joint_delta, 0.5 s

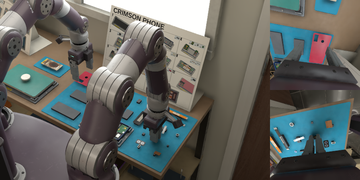R joints -1 35 26 103 0 16 -88, 417 -182 21, 0 0 -100, -100 2 0, 11. L joints 3 43 18 79 0 39 -95, 525 216 68, 0 0 -100, 100 -2 0, 78. Torso joints 718. Base. Camera -397 -586 1066, 63 38 -67, 52 -85 1

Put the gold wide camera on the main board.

R495473493516500518505497 L500499500501500500500500
